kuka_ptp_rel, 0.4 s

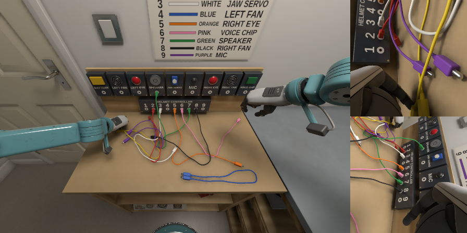R joints 113 75 -94 129 75 -57 -4, 490 -271 195, 34 -24 -91, 57 82 0, 12, tips 15 28 124, 16 66 125, 6 43 74. L joints 84 57 -101 112 17 -53 33, 572 286 14, 40 47 -79, -76 65 0, 7, tips 15 -31 124, 16 -64 125, 6 -43 74. Torso joints 238. Base. Head 0 46. Camera 177 0 493, 70 0 -72, 0 -100 0

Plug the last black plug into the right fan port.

R: GRIP(11.3)
L: GRIP(0.0)
L: SET_thumb({thumb_x -0.2, thumb_y -4.8, thumb_z 0.1})
L: SET_index({index_x 0.2, index_y 4.2, index_z 0.2})
